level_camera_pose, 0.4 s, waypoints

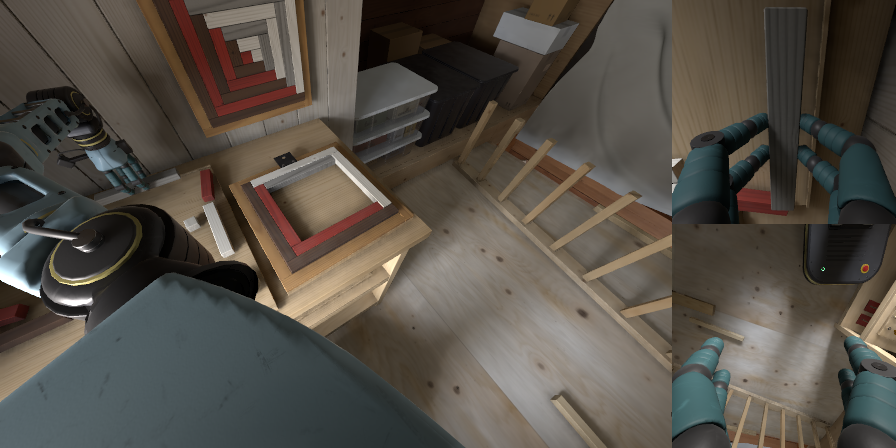R 436 340 -84, 0 100 0, -79 0 61, 112, tips 19 -66 131, 19 66 131, -19 66 131, -19 -66 131. L -557 480 472, 0 100 0, -52 0 86, 24, tips 18 20 130, 19 -20 130, -19 -20 131, -19 20 131. Base. Head 38 55. Camera 550, 0 82 57, 100 0 0
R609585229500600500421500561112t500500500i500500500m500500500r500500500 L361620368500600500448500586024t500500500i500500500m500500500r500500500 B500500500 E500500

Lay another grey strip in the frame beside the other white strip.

L401616370500600500487500599009t500489496i500518493m500519492r500481493 E499500
